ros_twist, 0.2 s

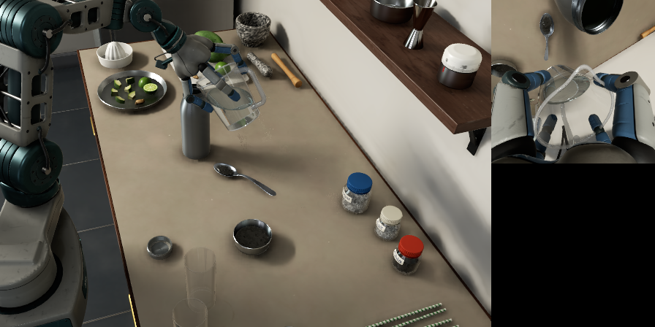R 576 304 277, 67 -18 -72, 75 15 65, 103, tips 0 -65 157, 59 0 157, 0 57 156, -59 0 158. Camera 245 -699 990, 27 69 -67, 94 -33 4

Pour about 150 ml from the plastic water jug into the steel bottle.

twist: {linear: {x: 0.000, y: 0.023, z: -0.002}, angular: {x: -0.05, y: -0.06, z: 0.00}}
gripper: {position: 0.089}
thumb: {thumb_x: 0.000, thumb_y: 0.000, thumb_z: 0.000}
index: {index_x: 0.000, index_y: 0.000, index_z: 0.000}
middle: {middle_x: 0.000, middle_y: 0.000, middle_z: 0.000}
ring: {ring_x: 0.000, ring_y: 0.000, ring_z: 0.000}
